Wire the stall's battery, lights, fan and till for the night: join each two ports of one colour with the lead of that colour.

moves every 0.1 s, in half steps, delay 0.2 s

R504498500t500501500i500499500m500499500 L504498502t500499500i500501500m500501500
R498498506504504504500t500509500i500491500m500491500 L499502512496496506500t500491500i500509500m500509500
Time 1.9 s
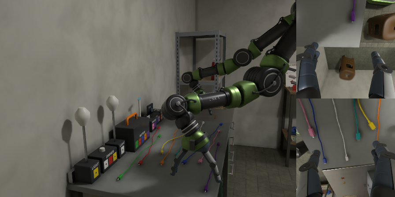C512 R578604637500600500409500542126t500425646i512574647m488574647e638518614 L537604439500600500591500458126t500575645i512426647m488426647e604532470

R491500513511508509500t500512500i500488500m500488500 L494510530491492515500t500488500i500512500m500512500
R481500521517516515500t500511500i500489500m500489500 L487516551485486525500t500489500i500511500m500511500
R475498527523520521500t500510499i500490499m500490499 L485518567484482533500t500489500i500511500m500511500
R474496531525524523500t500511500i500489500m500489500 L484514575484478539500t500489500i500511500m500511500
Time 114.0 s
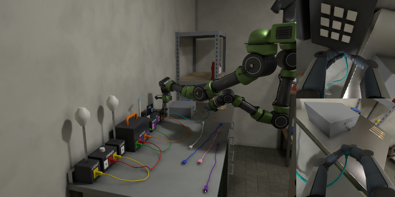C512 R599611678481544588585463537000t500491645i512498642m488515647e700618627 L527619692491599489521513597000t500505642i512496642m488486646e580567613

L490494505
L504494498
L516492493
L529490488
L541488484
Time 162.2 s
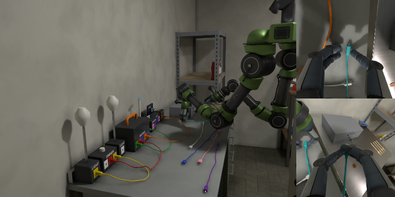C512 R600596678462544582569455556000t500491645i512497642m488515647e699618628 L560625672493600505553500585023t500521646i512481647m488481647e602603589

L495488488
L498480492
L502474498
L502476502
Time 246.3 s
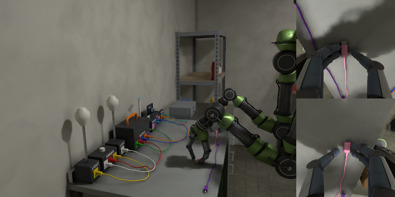C512 R599626613500600510600500495029t500476646i512522647m488522646e683618579 L554626516494600493424500565027t500522646i512479646m488478647e637617480

R506500502500526500500t500504499i500497499m500499500 L506502496500484502500t500497499i500502499m500503499
R506500502500526500500t500511497i500492498m500492498 L506502496500482500500t500492498i500506499m500506499
R506502502500520500500t500496502i500502501m500501501 L504504496t500503501i500499501m500499501
R504506502t500500502i500499501m500499501 L504506498500492500500t500497500i500502500m500503500
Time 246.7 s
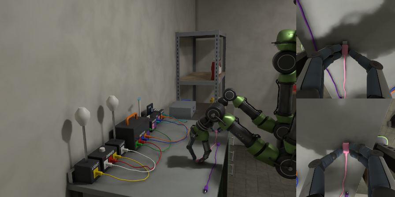C512 R600626614501600510599500486018t500483644i512517645m488519645e684618579 L554626516494600493420499560018t500517644i512482645m488482645e638617480

Rt500495502i500499502m500499502 L502508498t500501502i500500501m500500501
R502506500i500497501m500497501 Lt500498501i500503501m500503501
R502508500i500496500m500496500 L502506500t500497501m500503501
Ri500495500m500495500 Lt500498500i500504500
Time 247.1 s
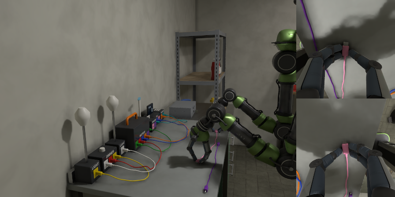C512 R600627614502600509598500480017t500482645i512516647m488517646e684618579 L554627516494600492418499557015t500516645i512483646m488484646e639617480

Ri500495500 Lt500501500i500502500m500499500
R498506500i500495500 L500506500t500485493i500512495m500511496
R498504500i500499500m500497501 L500504500t500471483i500523489m500522490
R498500498i500501500m500497501 L500500502t500463475i500530484m500530485
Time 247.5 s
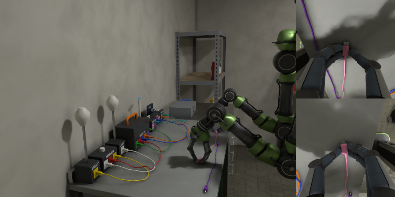C512 R601627614502600509598500480015t500481645i512512647m488513646e684618579 L555627515494600492417499556014t500516646i512485647m488485646e639617480

R498494496500496500500m500496501 L502492504500504500500i500530484
R497484490500490500500m500496500 L506482508500510500500t500467478
R497468484502482500500t500508497i500493497m500496498 L511466511500518500500t500468479i500531483m500530484
R499450480502476500500t500523489i500481491m500485492 L515450515500524502500
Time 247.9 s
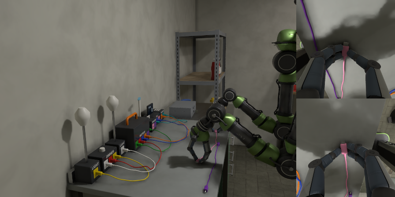C512 R600626613502600509598500480015t500480646i512512647m488511647e684618579 L555627516494600492418500557009t500511643i512486646m488485646e639617480

R499438474500470500500t500535480i500472485m500475486 L517438519500530500500
R497434472500468500500t500536477i500470483m500471483 L517434521500532500500
R497450478500474500500t500534479 L515448517500526500500
R497470488t500531482i500471484m500472484
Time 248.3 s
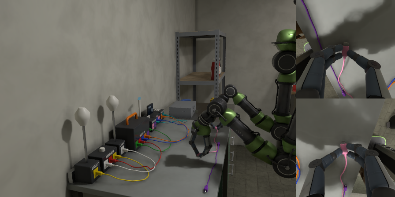C512 R600619610501600510600500493009t500484643i512510646m488511646e680618580 L556619518493600493426499567009t500512643i512486646m488486646e636617481

Rt500526487i500475487m500476487
R502494498t500523489i500478489m500478489
hold
hold
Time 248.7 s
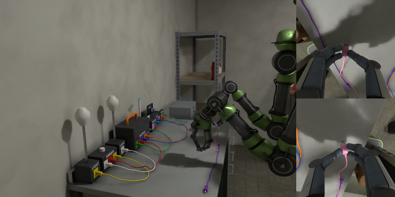C512 R599614608500599510600500502009t500484643i512510646m488511646e676618582 L558614520492599494432499574009t500512643i512486646m488486646e633616483

L516500493
L529500488
L541500484t500468480m500531483
L543498484
L531498486
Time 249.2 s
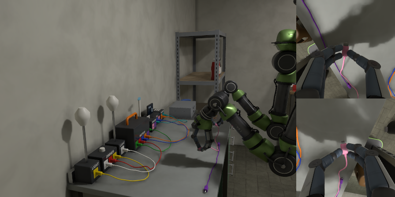C512 R599614608500600510600500502009t500484643i512510646m488511646e676618582 L559614520492600494432499574009t500512643i512486646m488486646e634616482

hold
hold
hold
hold
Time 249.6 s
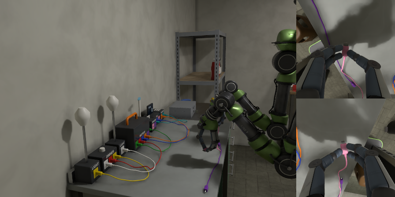C512 R599614608500600510600500502009t500484643i512510646m488511646e676618582 L564614518492599494432499574009t500512643i512486646m488486646e638617480

hold
B501499499
B506494491
Rm500477488 B516485476
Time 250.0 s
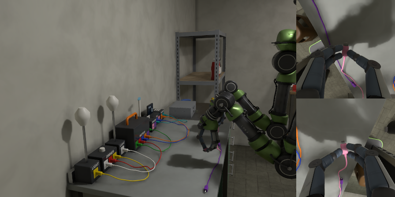C512 R599614608500600510600500502009t500484643i512510646m488511646e676618582 L565614517492600494432499574009t500512643i512486646m488486646e638617480

Lt500469481i500531482 B526473459
B535464446
B540458439
B541457437
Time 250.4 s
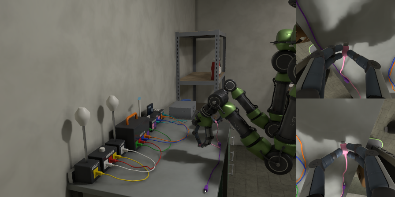C512 R602614623501599511600500494009t500484643i512510646m488511646e675618589 L560614535492600495438499579009t500512643i512486646m488486646e632617490

B538460440
L508496494 B532467449
Rt500523490i500477489 B524476463
B512487480
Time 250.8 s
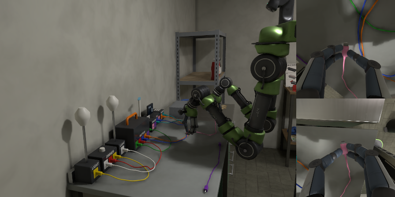C512 R609615660503600509597500476009t500484643i512510646m488511646e677618611 L553615581491600495453500588009t500512643i512486646m488486646e616617522

hold
Lt500469482m500532482
hold
hold
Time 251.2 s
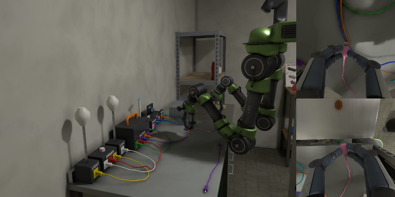C512 R614614669503600509596500471009t500483644i512509646m488510646e679618620 L553614593491599496458500591009t500512643i512486646m488486646e612617535

hold
hold
hold
hold
